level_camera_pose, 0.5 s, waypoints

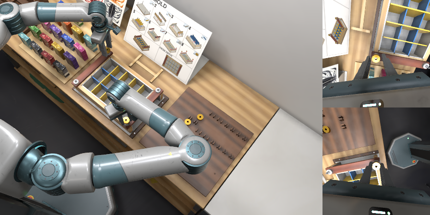R -144 1241 498, 0 100 0, -87 0 -50, 27. L -252 1257 863, 0 100 -1, -35 -1 -94, 42. Camera 1379, 0 91 41, 100 0 0
R464810374500600500413500450027 L437814466500600499465499406042

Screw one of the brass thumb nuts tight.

R464812375500600500413500450001
